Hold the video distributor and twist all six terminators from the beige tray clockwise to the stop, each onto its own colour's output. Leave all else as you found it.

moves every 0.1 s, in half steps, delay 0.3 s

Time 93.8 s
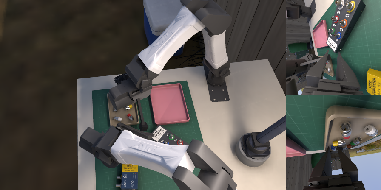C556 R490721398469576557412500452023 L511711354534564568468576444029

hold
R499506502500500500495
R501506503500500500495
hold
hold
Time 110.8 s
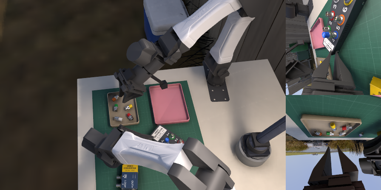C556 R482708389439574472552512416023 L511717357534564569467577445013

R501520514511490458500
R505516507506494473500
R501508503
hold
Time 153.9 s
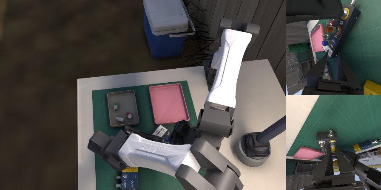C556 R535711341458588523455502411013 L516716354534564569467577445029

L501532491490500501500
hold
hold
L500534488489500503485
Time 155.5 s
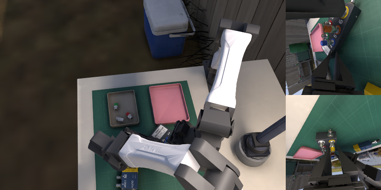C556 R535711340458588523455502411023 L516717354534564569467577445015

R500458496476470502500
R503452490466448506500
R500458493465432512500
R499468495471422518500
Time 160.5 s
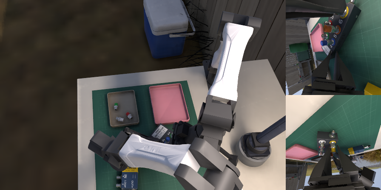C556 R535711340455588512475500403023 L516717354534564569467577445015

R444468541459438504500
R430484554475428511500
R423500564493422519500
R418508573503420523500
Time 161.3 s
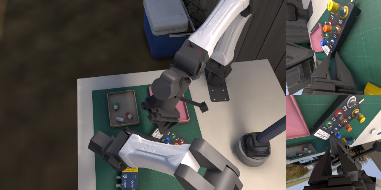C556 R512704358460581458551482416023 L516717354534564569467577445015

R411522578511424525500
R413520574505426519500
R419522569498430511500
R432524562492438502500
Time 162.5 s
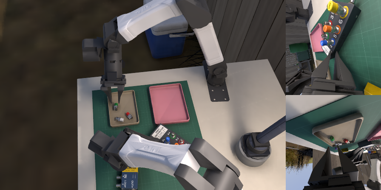C556 R479714387501573432600500501023 L516717354534564569467577445015

R499528502
R501532503
R501530503
R501526498501500498500
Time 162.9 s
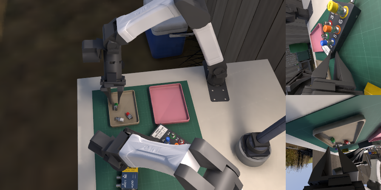C556 R479716387501573432600500501023 L516717354534564569467577445015

hold
R501510503
hold
R503506499
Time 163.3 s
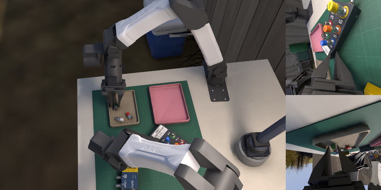C556 R479721387501573432600500501023 L516717354534564569467577445015

hold
hold
R502506501501500498486
hold
hold
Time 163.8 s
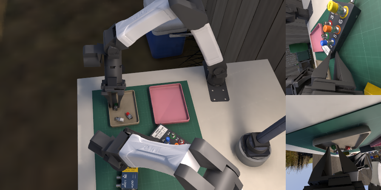C556 R479721387501573432600500501023 L516717354534564569467577445015

R500506500500500500500
hold
hold
R500506500500500500490
hold
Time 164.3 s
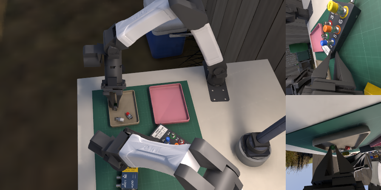C556 R479721387501573432600500501013 L516717354534564569467577445015

hold
hold
hold
hold
hold
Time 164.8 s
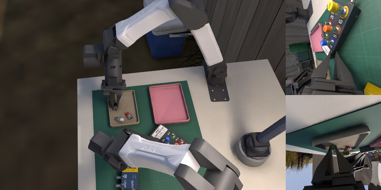C556 R479721387501573432600500501012 L516717354534564569467577445015

hold
hold
hold
hold
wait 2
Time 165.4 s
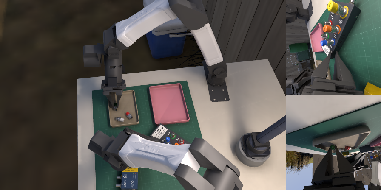C556 R479721387501573432600500501012 L516717354534564569467577445015

hold
hold
hold
hold
R502492501502508489500
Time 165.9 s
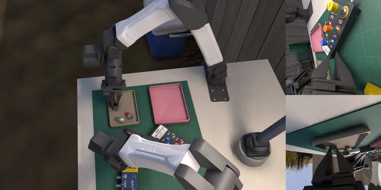C556 R479721387501573432600500501012 L516717354534564569467577445015

R505478499505518475500
R510466494511534453500
R518462489517546438500
R526466483522556430500
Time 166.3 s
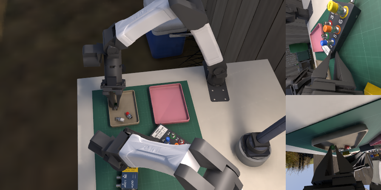C556 R480720387502573432600495498012 L516717354534564569467577445015

R536470477528560428500
R546474473531562430500
R551474467535562432500
R558476464537562436500
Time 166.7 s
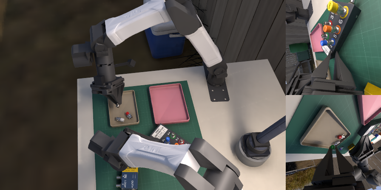C556 R484712384513578439583458464012 L516717354534564569467577445015

R563478458541564438500
R575480451545566443500
R585478445547566446500
R598474439550566453500
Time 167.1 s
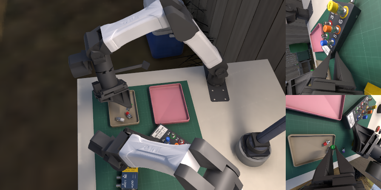C556 R494707378526582450534443425012 L516717354534564569467577445015

R603474435552566458500
R606484432548560465500
R598498439541550473500
R570512459528532484500
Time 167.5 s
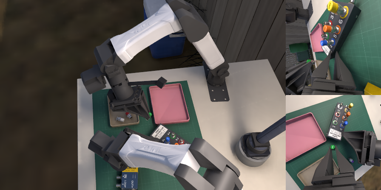C556 R512704366537585463477470407012 L516717354534564569467577445015

R538520478516516493500
R518516489
hold
hold
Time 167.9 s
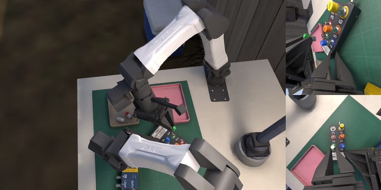C556 R529705355542587473447499415012 L516717354534564569467577445015

hold
R502508501502502501500
R504516500503502502500
R501520503505502503500
R495518504504500505500
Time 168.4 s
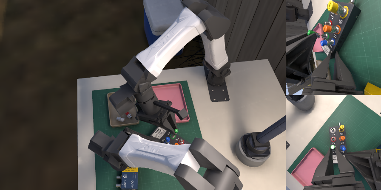C556 R529706355542587473446500416012 L516717354534564569467577445015

R485518505505500507500
R479520509506498510500
R475522511505498512500
R471524511504500509500
R472526512497500498500
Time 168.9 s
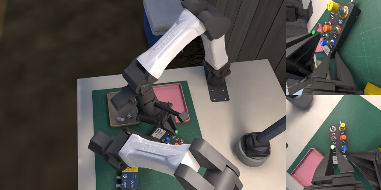C556 R529708355540588475445501416012 L516717354534564569467577445015

R473526510489500487500
R480524507485498478500
R485522505484498477500
R492516502488498484500
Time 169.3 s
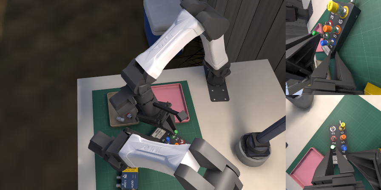C556 R528709356543586473446500416012 L516717354534564569467577445015

R498510499495498493500
hold
R497510501
hold
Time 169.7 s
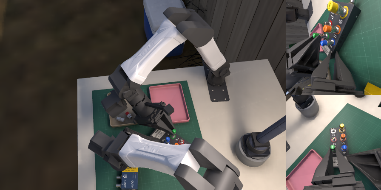C556 R528708356559571462445501416012 L516717354534564569467577445015

hold
R497510501502500501510
hold
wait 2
R497500501498500508500
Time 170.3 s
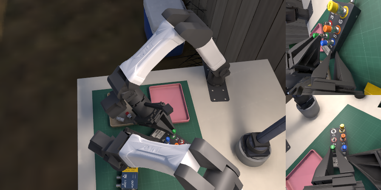C556 R528708356560571463446501416012 L516717354534564569467577445015

R497482501493498517500
R498462499487492534500
R497452498483484557500
R498458496485472574500
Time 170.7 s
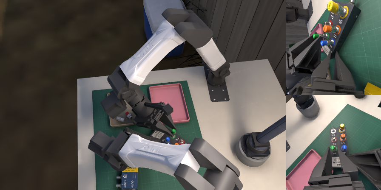C556 R528708356558572462446500416022 L516717354534564569467577445015

R501474498492464578500
R501492503503460575500
R500504504512458574500
R498512503516456576500
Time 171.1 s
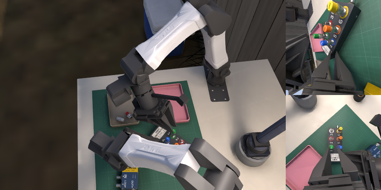C556 R527701355535584459460475412022 L516717354534564569467577445015

R499516502519456576500
R498524503522460573500
R495532501524464567500
R495538501520472553500
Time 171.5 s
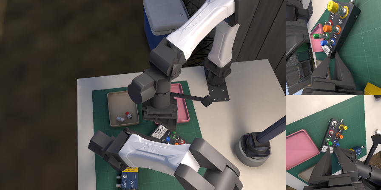C556 R527701355499595469502469405022 L516717354534564569467577445015

R497536501512482535500
R499526502508490518500
R500512500
hold
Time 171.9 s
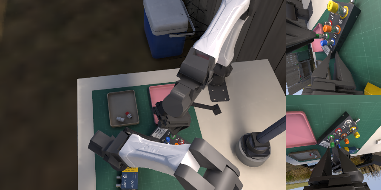C556 R527707355462590479535493406022 L516717354534564569467577445015

hold
hold
R500502500499498502488
hold
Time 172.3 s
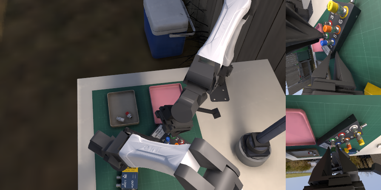C556 R526710356456588481539499408022 L516717354534564569467577445015

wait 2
R502502501502500501497
R500502500502500501506
R500502500500480500500
R501502498500444500500
R503502495497416501500
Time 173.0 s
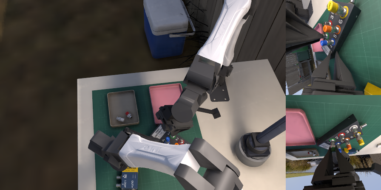C556 R526710355456587480539499408013 L516717354534564569467577445015

R503502495497406501500
R505502496497404501500
R504502498497406501500
R503502499496404500500
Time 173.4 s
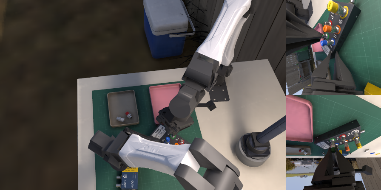C556 R526710355467587464572499431013 L516717354534564569467577445015

R503502499498406499500
R504502500498406499500
R503502502497406501500
R504506505497406501500
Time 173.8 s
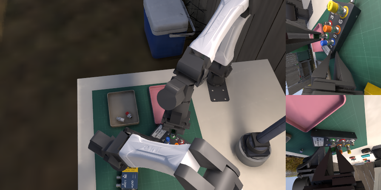C556 R527710354492586450598498482013 L516717354534564569467577445015

R502512508502406501500
R501516510503434499500
R499518509505482499500
R497518510507518500500
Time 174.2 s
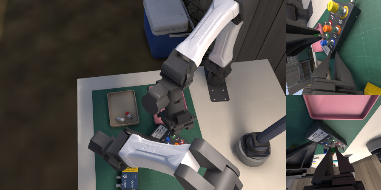C556 R528710355525585454589499546013 L516717354534564569467577445015

R497518510507532500500
R498516511507534500500
R497516512507536500500
R497516512509540501500
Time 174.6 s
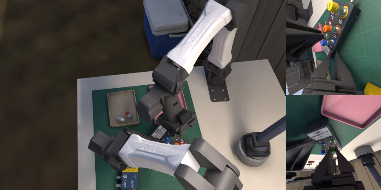C556 R529711355534585460577499564013 L516717354534564569467577445015

R496516514509546501500
R498518515512558500500
R499518518513574498500
R501520519514586499500
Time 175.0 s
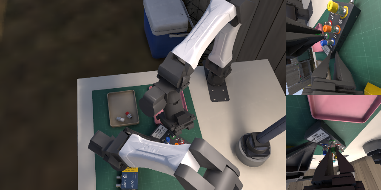C556 R529711354525585453590498544013 L516717354534564569467577445015

R502520520514592499500
R503522523515594497500
R503522523514592496500
R506520522514590496500
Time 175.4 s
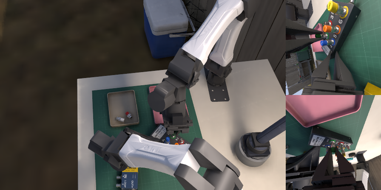C556 R528711354502586449600497499013 L516717354534564569467577445015

R508520523514592496500
R509520521514588496500
R509518521512576495500
R510518519510566494500
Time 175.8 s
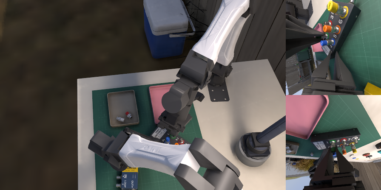C556 R527712355473587459580497440013 L516717354534564569467577445015

R512516519510556494500
R511510513507540495500
R508500507504520498500
R506496501501506498500
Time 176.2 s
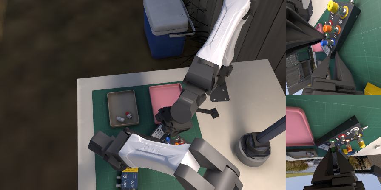C556 R526712355456587480538498408013 L516717354534564569467577445015

R506496501
hold
hold
R506496501502500497510
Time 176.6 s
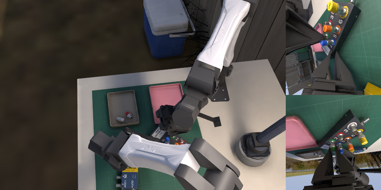C556 R526712356452587489521499402013 L516717354534564569467577445015

hold
hold
hold
R506488501
R505466503504498498500
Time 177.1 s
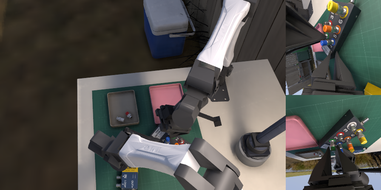C556 R526711356453587489521499402023 L516717354534564569467577445015

R495454504510482490500
R481456512524454479500
R469472521531432470500
R459490532530420464500
R451502536521416464500
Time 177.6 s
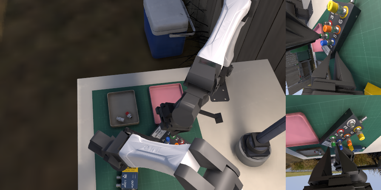C556 R526707356455589490525502403023 L516717354534564569467577445015

R445508540509416464500
R443510539497416466500
R440514539487418467500
R441516538477420473500
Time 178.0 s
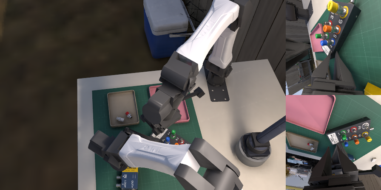C556 R518703362481598491571507430023 L516717354534564569467577445015

R442518536466424478500
R443520534458428485500
R443522534449434492500
R447522532444440500500
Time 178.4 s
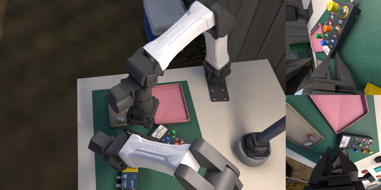C556 R505706370514597480598484488023 L516717354534564569467577445015

R453520526443450506500
R467520518451462509500
R478520510463474508500
R490516506478486506500
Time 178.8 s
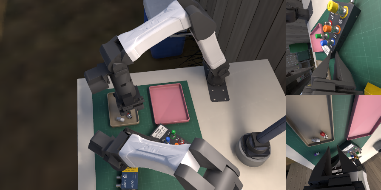C556 R496710376530587461593483533023 L516717354534564569467577445015

hold
R502506501
hold
hold
